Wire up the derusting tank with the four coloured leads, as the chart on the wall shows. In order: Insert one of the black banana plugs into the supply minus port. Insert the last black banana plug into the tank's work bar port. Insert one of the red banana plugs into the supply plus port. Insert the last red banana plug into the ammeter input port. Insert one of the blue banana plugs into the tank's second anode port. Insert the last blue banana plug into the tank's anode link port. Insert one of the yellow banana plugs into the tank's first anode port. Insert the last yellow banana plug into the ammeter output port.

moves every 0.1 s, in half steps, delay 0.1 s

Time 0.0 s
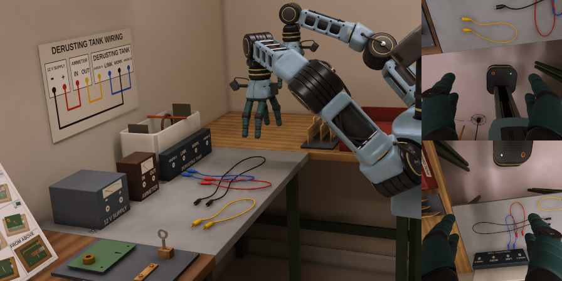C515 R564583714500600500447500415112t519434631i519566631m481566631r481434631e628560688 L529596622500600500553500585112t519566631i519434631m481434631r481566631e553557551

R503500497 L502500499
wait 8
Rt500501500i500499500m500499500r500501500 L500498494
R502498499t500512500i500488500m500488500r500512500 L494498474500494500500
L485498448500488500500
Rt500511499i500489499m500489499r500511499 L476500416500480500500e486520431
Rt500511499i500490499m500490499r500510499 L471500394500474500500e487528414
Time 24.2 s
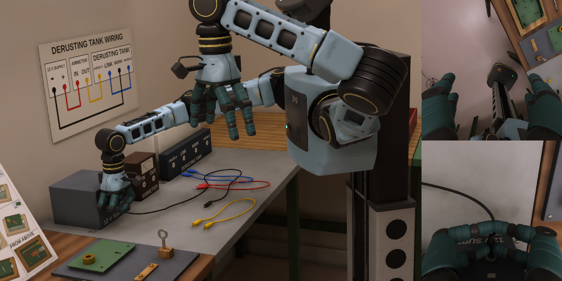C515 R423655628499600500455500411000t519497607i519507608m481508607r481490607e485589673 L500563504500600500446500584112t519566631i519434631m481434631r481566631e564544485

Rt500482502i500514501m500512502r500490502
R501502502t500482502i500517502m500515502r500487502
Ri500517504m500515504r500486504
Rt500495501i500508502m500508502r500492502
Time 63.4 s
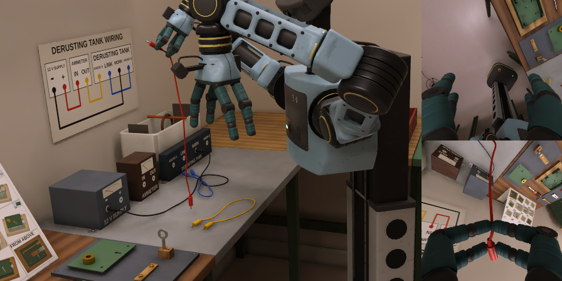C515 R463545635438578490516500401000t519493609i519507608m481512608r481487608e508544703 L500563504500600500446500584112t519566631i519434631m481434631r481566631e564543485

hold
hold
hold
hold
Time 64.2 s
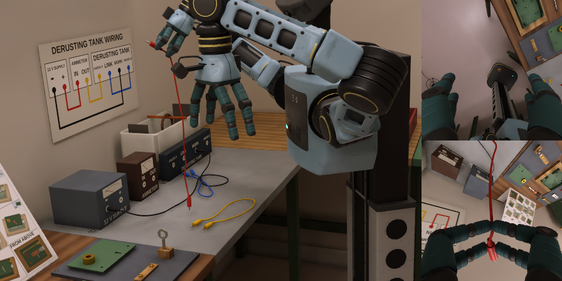C515 R463545635438578490516500401000t519493609i519507608m481512608r481487608e508544703 L500563504500600500446500584112t519566631i519434631m481434631r481566631e564543485

hold
hold
hold
hold
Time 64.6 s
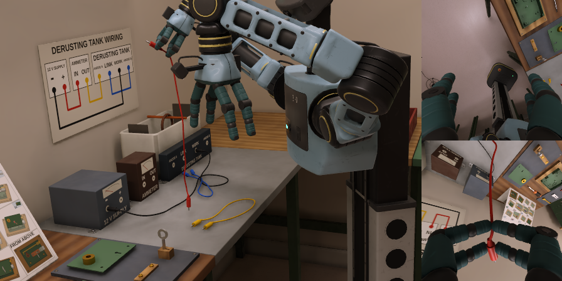C515 R463545635438578490516500401000t519493609i519507608m481512608r481487608e508544703 L500563504500600500446500584112t519566631i519434631m481434631r481566631e564543485

hold
hold
hold
hold
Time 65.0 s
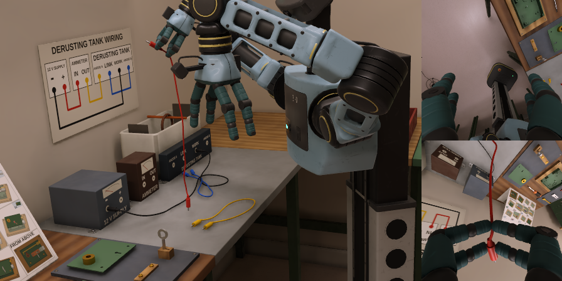C515 R463545635438578490516500401000t519493609i519507608m481512608r481487608e508544703 L500563504500600500446500584112t519566631i519434631m481434631r481566631e564543485

hold
hold
hold
hold
hold
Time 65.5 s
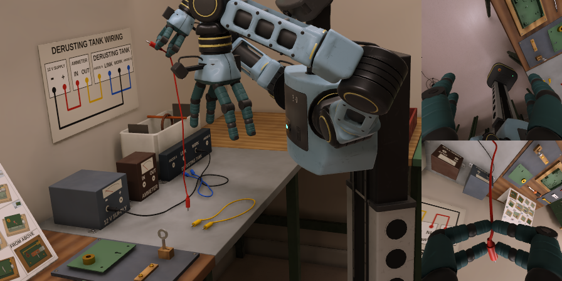C515 R463545635438578490516500401000t519493609i519507608m481512608r481487608e508544703 L500563504500600500446500584112t519566631i519434631m481434631r481566631e564543485

hold
hold
hold
hold
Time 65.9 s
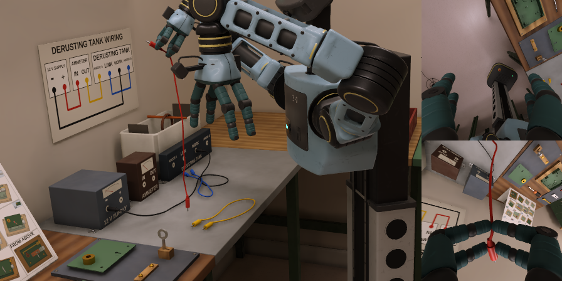C515 R463545635438578490516500401000t519493609i519507608m481512608r481487608e508544703 L500563504500600500446500584112t519566631i519434631m481434631r481566631e564543485

hold
hold
hold
hold
hold
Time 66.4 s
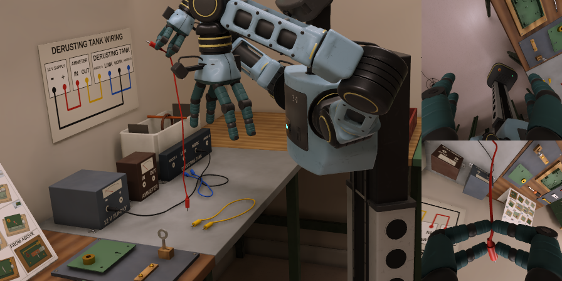C515 R463545635438578490516500401000t519493609i519508608m481512608r481487608e508544703 L500563504500600500446500584112t519566631i519434631m481434631r481566631e564543485

hold
hold
hold
hold
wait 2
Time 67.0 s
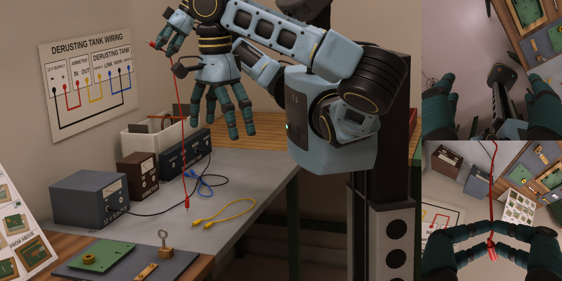C515 R463545635438578490516500401000t519493609i519507608m481512608r481487608e508544703 L500563504500600500446500584112t519566631i519434631m481434631r481566631e564543485

hold
hold
hold
hold
hold
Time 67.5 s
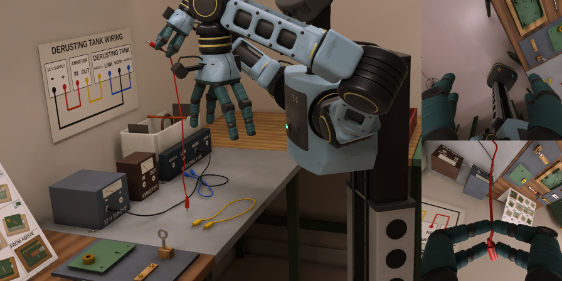C515 R463545635438578490516500401000t519493609i519507608m481512608r481487608e508544703 L500563504500600500446500584112t519566631i519434631m481434631r481566631e564543485

hold
hold
hold
hold
hold
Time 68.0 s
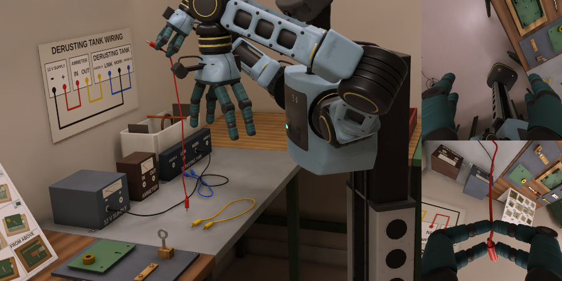C515 R463545635438578490516500401000t519493609i519508608m481512608r481487608e508544703 L500563504500600500446500584112t519566631i519434631m481434631r481566631e564543485

hold
hold
hold
hold
hold
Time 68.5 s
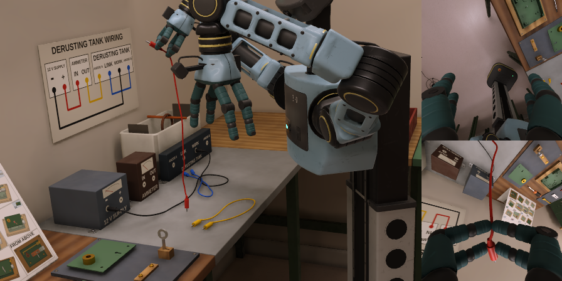C515 R463545635438578490516500401000t519493609i519508608m481512608r481487608e508544703 L500563504500600500446500584112t519566631i519434631m481434631r481566631e564543485

hold
hold
hold
hold
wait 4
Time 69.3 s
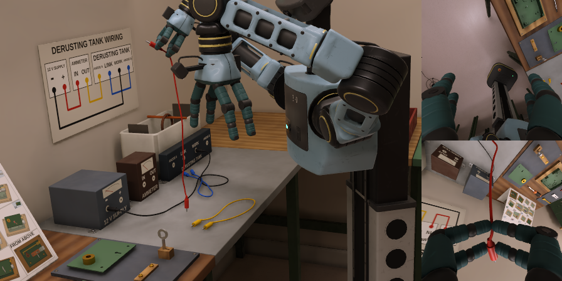C515 R463545635438578490516500401000t519493609i519507608m481512608r481487608e508544703 L500563504500600500446500584112t519566631i519434631m481434631r481566631e564543485

hold
hold
hold
hold
hold
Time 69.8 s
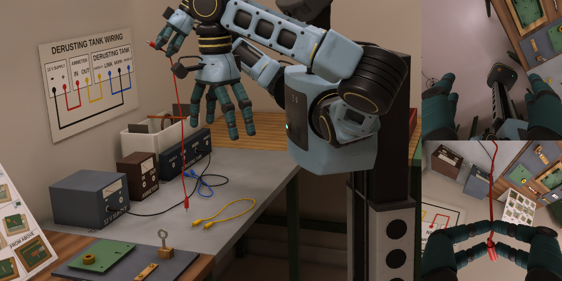C515 R463545635438578490516500401000t519493609i519507608m481511608r481487608e508544703 L500563504500600500446500584112t519566631i519434631m481434631r481566631e564543485

hold
hold
hold
R517502523500504500500
R534504547500510503500
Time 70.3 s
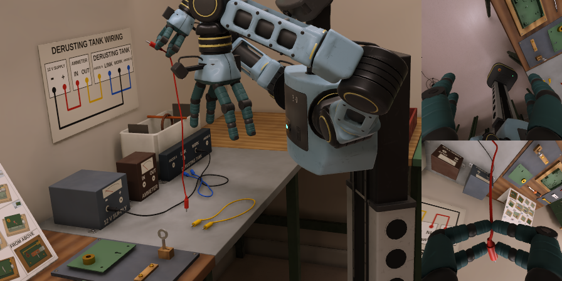C515 R463545635438578490516500401000t519493609i519507608m481511608r481487608e508544703 L500563504500600500446500584112t519566631i519434631m481434631r481566631e564543485

R553506575500516503500e550512552
R565508592500520503500e563518562
R571510602501524502500e566528562
R573512606501524502500
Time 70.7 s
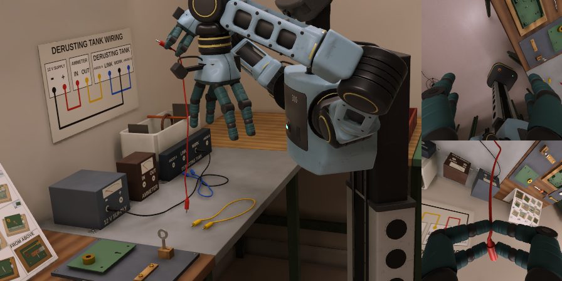C515 R470546646436577495508500400000t519493609i519508608m481511608r481487608e515547711 L500563504500600500446500584112t519566631i519434631m481434631r481566631e564543484

R572514607501526502500
R568518602500526500500e577540550
R554542585499526493500e575538542
R535566560499522483500e558538532
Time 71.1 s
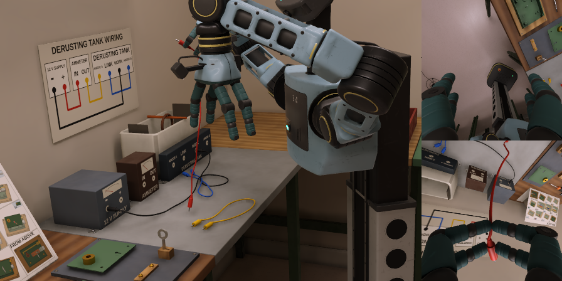C515 R483549667435576506491500400000t519493609i519508608m481511608r481487608e531556724 L499563504500600500446500584112t519566631i519434631m481434631r481566631e564543485

R502584514496514474500
R470590473497504469500
R450594448496498467500
R446596439494496468500
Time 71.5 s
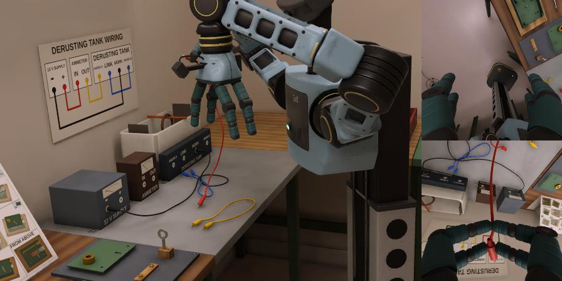C515 R484562671445583509483500401000t519493609i519507608m481511608r481487608e533559725 L500562505500600500446500584112t519566631i519434631m481434631r481566631e564543485

R448596439494496471500
R452598441494498474500
R455600444495502475500e448486473
R458604447493506477500e449488470
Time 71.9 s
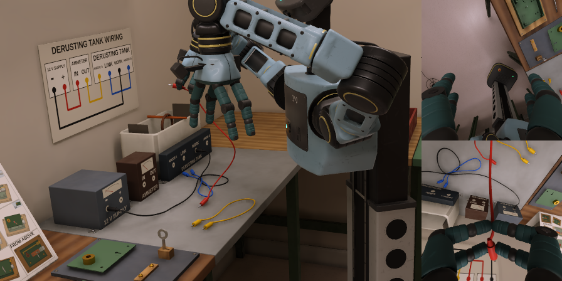C515 R475579660462592506484500401000t519493609i519507608m481511608r481487608e525556721 L500563504500600500446500584112t519566631i519434631m481434631r481566631e564543485

R459608448493510480500e447494469
R462610451493510480500e445502466
R463610453494510481500e442506463
R464610454494510481500e441510458
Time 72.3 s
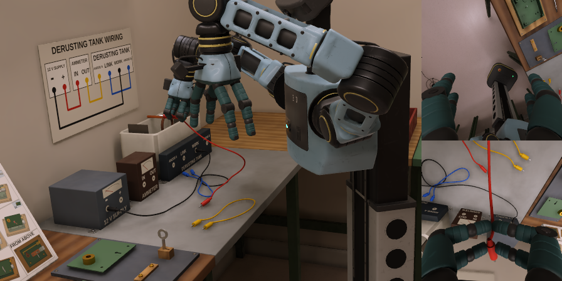C515 R466601649478597505478500402000t519493609i519507608m481511608r481487608e512555713 L500563504500600500446500584112t519566631i519434631m481434631r481566631e564543484

R461612457494510481500e440516454
R458612460493512482500e440524451
R455610465493520485500e443530451
R451606470492528488500e447530450
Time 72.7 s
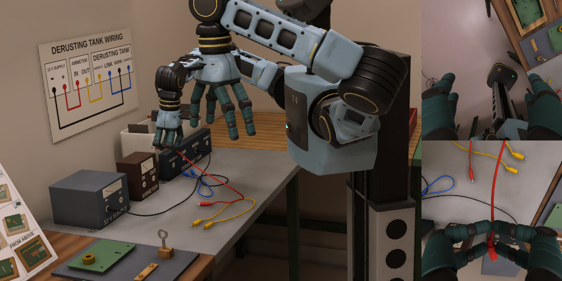C515 R461619643489599504473501404000t519493609i519507608m481511608r481487608e504557707 L500563504500600500446500584112t519566631i519434631m481434631r481566631e564543485

R449602477492536491500e453536453
R446598483494540492500
R444594490495538494500
R442588497495532497500
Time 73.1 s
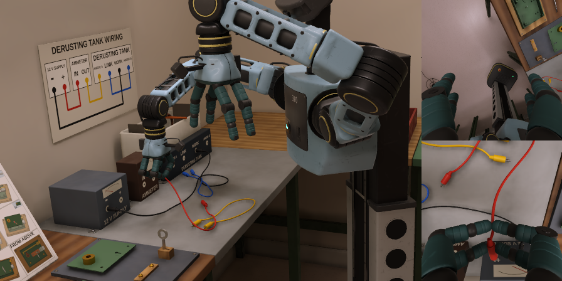C515 R452637638498600502454501411000t519493609i519507608m481511608r481487608e496563698 L500563504500600500446500584112t519566631i519434631m481434631r481566631e564543484

R449574504497522500500
R455558509
R465542511
R472532510
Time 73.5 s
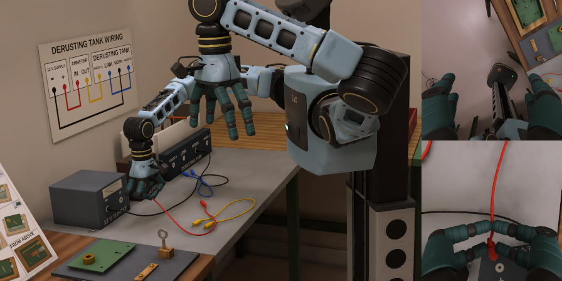C515 R441653639501600501441501419000t519493609i519507608m481511608r481487608e490572691 L500563504500600500446500584112t519566631i519434631m481434631r481566631e564543484

hold
R493508504
hold
hold
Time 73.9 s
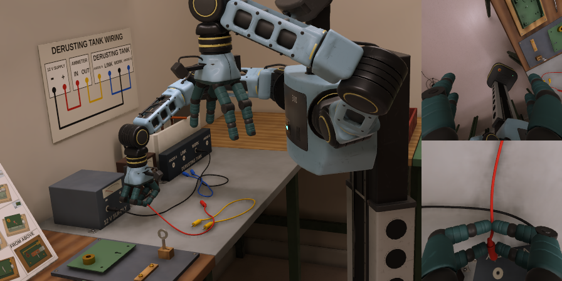C515 R439656640500600500441500420000t519493609i519507608m481511608r481487608e490573690 L500563504500600500446500584112t519566631i519434631m481434631r481566631e564543484

hold
R495498504500498503500t500505497i500494496m500494496r500507496
R488498508501498504500t500505496i500493495m500493495
R483496511502498506500r500508495
R483496511504498505500
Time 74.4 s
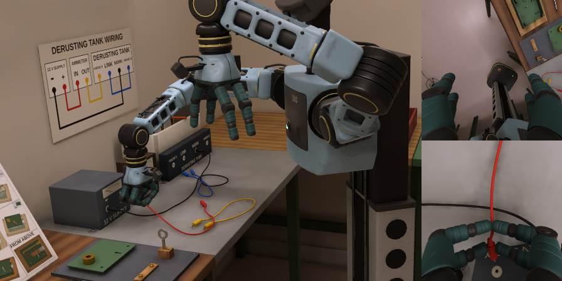C515 R437656640498600501441500419000t519493609i519507608m481511608r481487608e490574690 L500563504500600500446500584112t519566631i519434631m481434631r481566631e564543484

R485496510e495494488
R486498509
R486498509
R488500508
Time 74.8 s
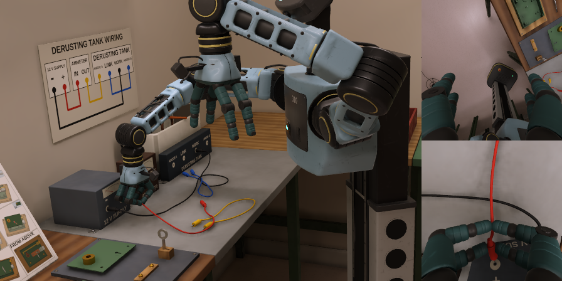C515 R434655642497600502442500418000t519493609i519507608m481511608r481487608e489573689 L500563504500600500446500584112t519566631i519434631m481434631r481566631e564544485

R491500508500498500500
R491500508500494500500
R494502508500488500500
R494504508498482501500m500493496
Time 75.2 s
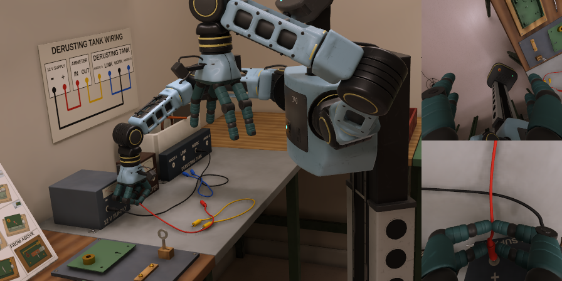C515 R432655643497600502444500417000t519493609i519507608m481511608r481487608e489574688 L500563504500600500446500584112t519566631i519434631m481434631r481566631e564544485

R498506507498480501500
R500506506500482500500
R498504504500488500500
hold
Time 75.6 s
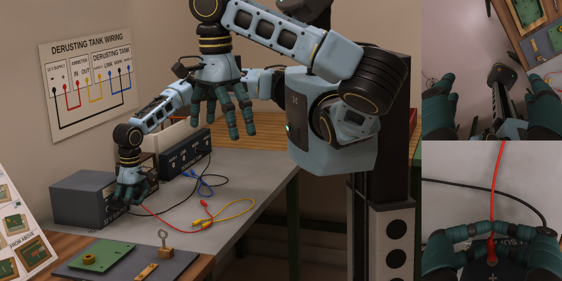C515 R432656644496600501453500412000t519493609i519507608m481510608r481487608e489574689 L500563504500600500446500584112t519566631i519434631m481434631r481566631e564544485

hold
R500502503500498500500
hold
hold
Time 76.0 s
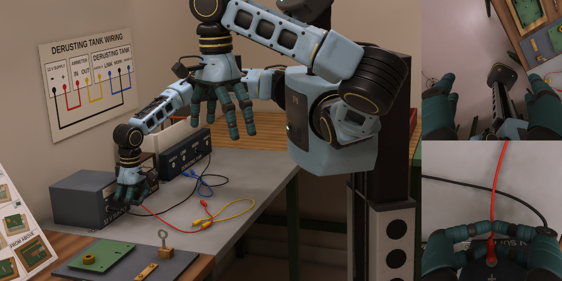C515 R432657644496600501454500411000t519493609i519507608m481510608r481487608e489574689 L500563504500600500446500584112t519566631i519434631m481434631r481566631e564544485

R498500501t500507495i500490493m500491494r500511493
R498498501t500512489i500482484m500483485r500519484
R494496502t500517481i500477472m500477473r500525471
R491496505t500517481i500477470m500477472r500526469
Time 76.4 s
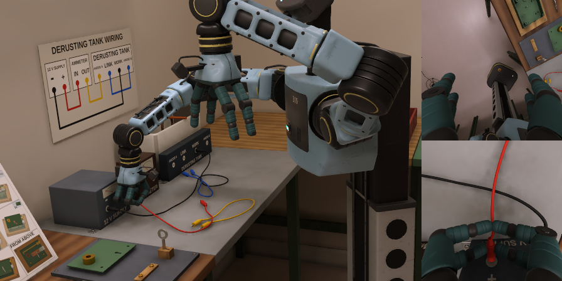C515 R432656644496600502455500411000t519495608i519506607m481509607r481487608e489574689 L500563504500600500446500584112t519566631i519434631m481434631r481566631e564544485

R488498508i500477472m500477474
R485500510t500516484m500478476
R485500510i500478473
R486500509
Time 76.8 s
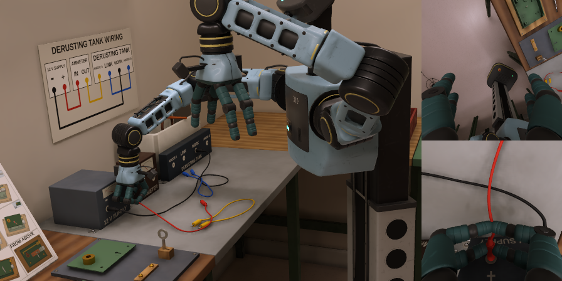C515 R430656644496600502455500411000t519495607i519505606m481508605r481488608e489575688 L500563504500600500446500584112t519566631i519434631m481434631r481566631e564544485

hold
hold
Rm500478475
hold
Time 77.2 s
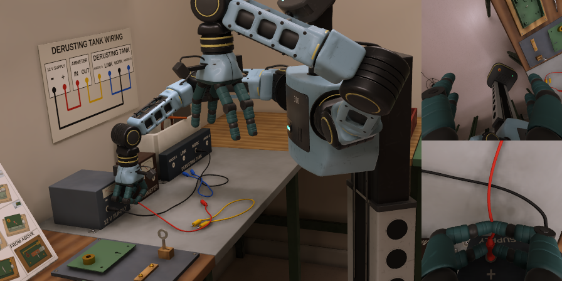C515 R430656644496600502455500411000t519495607i519505606m481508606r481488608e489575688 L500563504500600500446500584112t519566631i519434631m481434631r481566631e564543485

hold
R497500503
R504500499
R506500500
R506500500
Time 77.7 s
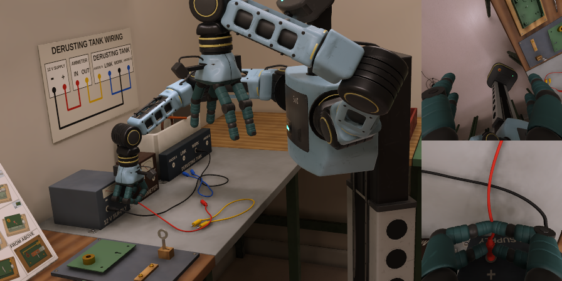C515 R430656644496600502455500411000t519495607i519505606m481508606r481488608e489575688 L499563504500600500446500584112t519566631i519434631m481434631r481566631e564543485

hold
hold
hold
Ri500478474m500478476r500525470
Rt500509490i500484483m500484484r500520479
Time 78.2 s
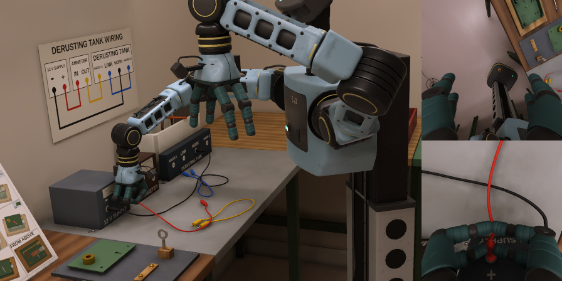C515 R430656644496600501455500411000t519495607i519505606m481508606r481488608e489575689 L499563504500600500446500584112t519566631i519434631m481434631r481566631e564544485

R503500500t500495499i500501497m500500498r500505494
Rt500484502i500516502m500513503r500492500
Rt500482503i500519503m500515504r500489501
Rt500486503i500518503m500515504r500489502
R501498502t500495501m500507502r500494501
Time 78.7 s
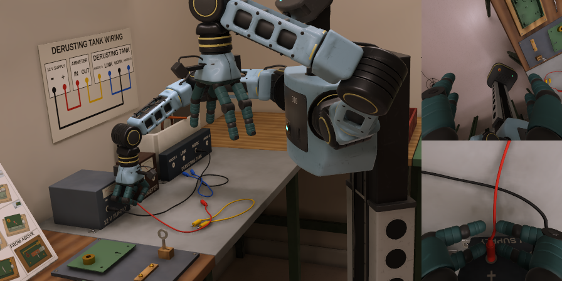C515 R431656644496600501455500411018t519482608i519516608m481517608r481482608e489575689 L500563504500600500446500584112t519566631i519434631m481434631r481566631e564544485

Ri500502500m500502500r500499500
Rt500501500i500498500m500499500
hold
hold
R503498500
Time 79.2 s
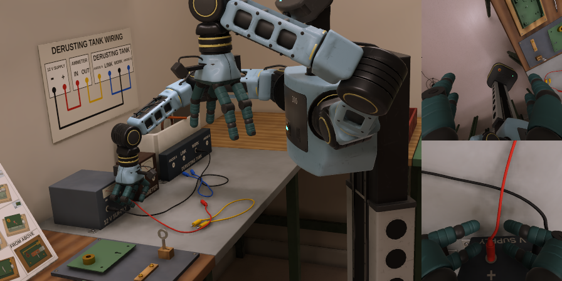C515 R430656644496600501455500411029t519477609i519523609m481523609r481477609e489575689 L500563504500600500446500584112t519566631i519434631m481434631r481566631e564544485

R503494500
R507482499
R513464497
R522444495e509466514
R535430494500502500500
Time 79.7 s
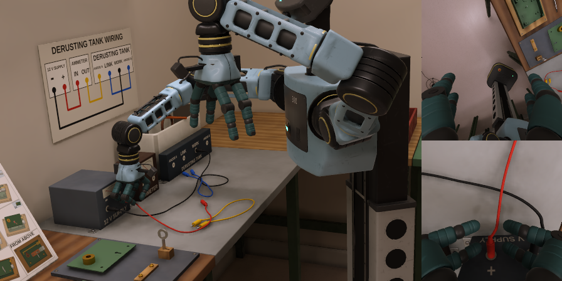C515 R431653644496600501455500411029t519477609i519523609m481523609r481477609e489573690 L500563504500600500446500584112t519566631i519434631m481434631r481566631e564544485

R559436502499516498500
R586452511497530497500
R607478525499544496500
R619500533499550496500e552494571
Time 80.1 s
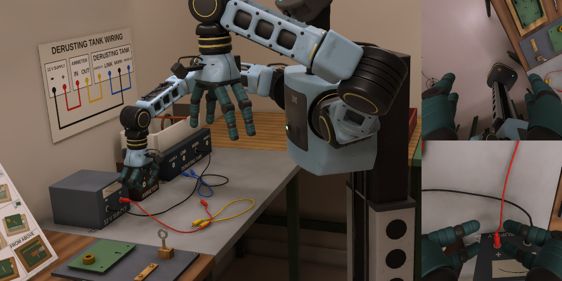C515 R443642644496600501445499416029t519477609i519523609m481523609r481477609e496566700 L500563504500600500446500584112t519566631i519434631m481434631r481566631e564543485

R625514536499554496500e559502573
R628518536497554497500e564506569
R630518536496556495500e571514568
R626518535496554495500
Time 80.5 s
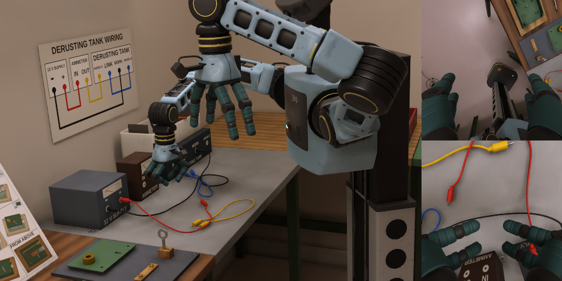C515 R464644651497600501421499438029t519477609i519523609m481523609r481477609e508567713 L500563504500600500446500584112t519566631i519434631m481434631r481566631e564543485

R612516531496548495500e572534557
R592512525499538496500e562534545
R558508516500524497500
hold
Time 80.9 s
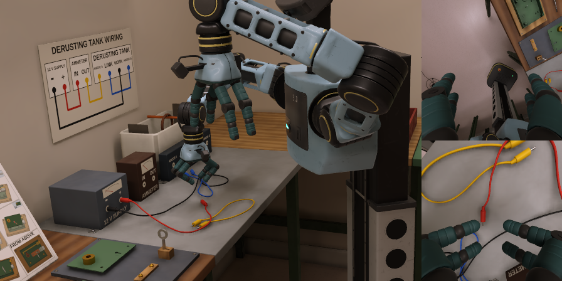C515 R481646655499600499408499460029t519477609i519523609m481523609r481477609e517571721 L500562504500600500446500584112t519566631i519434631m481434631r481566631e564543484

hold
hold
hold
R505516496500504500500
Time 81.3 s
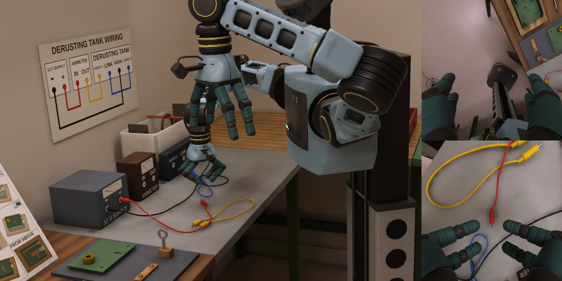C515 R484647656500600500407500464029t519477609i519523609m481523609r481477609e519573722 L499563504500600500446500584112t519566631i519434631m481434631r481566631e564543485

R505534490500506500500
R504554483500510500500
R504564481500510500500
R504564481500510500500
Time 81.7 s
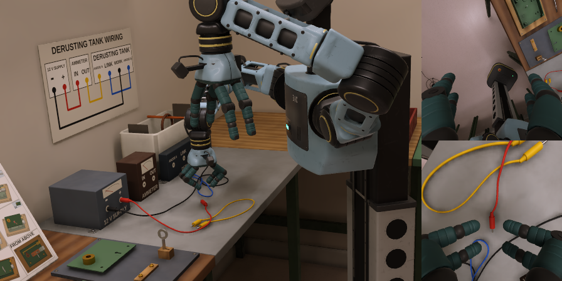C515 R485652655500600500405500468029t519477609i519523609m481523609r481477609e517573720 L500563504500600500446500584112t519566631i519434631m481434631r481566631e564543485

R504556486500508500500e472524482
R505546493e481522487
R503536497e491520492 Le500500500
R503526500
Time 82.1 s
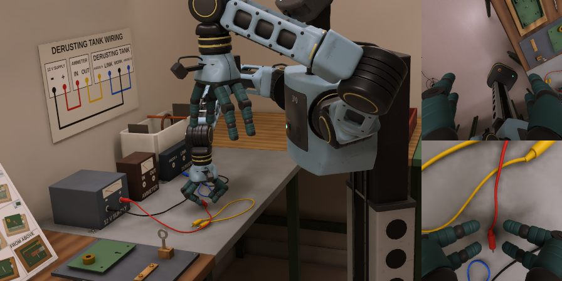C515 R485663652501600500404501473029t519477609i519523609m481523609r481477609e511577717 L500563504500600500446500584112t519566631i519434631m481434631r481566631e564543485

R503520500
R501512502
R501506502
hold
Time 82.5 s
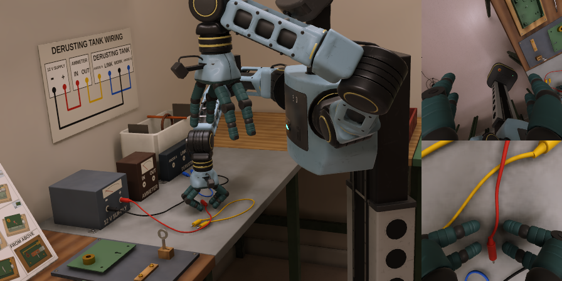C515 R486666652500600500404500472029t519477609i519523609m481522609r481477609e510578716 L500563504500600500446500584112t519566631i519434631m481434631r481566631e564543485

hold
R500502503
R501500504
Rr500500501
R501500504
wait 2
